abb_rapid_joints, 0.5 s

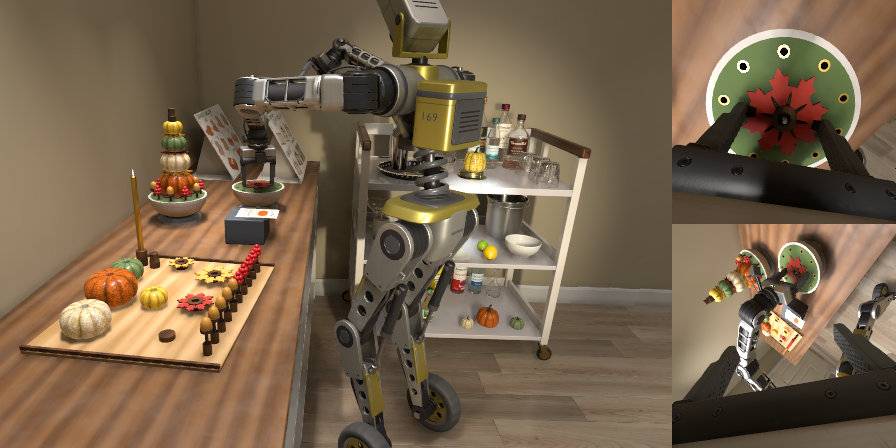R joints 87 26 -57 53 -65 96 -133, 557 -97 395, -12 75 -65, -26 -65 -71, 110. L joints 85 26 -109 69 92 -65 22, 547 155 95, 6 -3 -100, -38 -93 1, 84. Torso joints 438. Base. Camera -742 1089 520, 66 -67 -34, -71 -71 4
T_ROB_R: MoveAbsJ [86.6,25.7,-56.9,53.0,-64.5,95.5,-133.4], vmax, fine, tool0;
T_ROB_R: g_MoveTo 110.0;
T_ROB_L: MoveAbsJ [85.4,25.8,-108.5,69.4,92.4,-65.5,21.8], vmax, fine, tool0;
T_ROB_L: g_MoveTo 83.9;
Set_torso [438.3];
Set_base [0.0,0.0,0.0];

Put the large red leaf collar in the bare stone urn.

T_ROB_L: MoveAbsJ [85.5,26.0,-108.5,69.7,92.3,-65.4,22.0], vmax, fine, tool0;
T_ROB_L: g_MoveTo 108.9;
Set_base [-0.3,0.0,0.0];
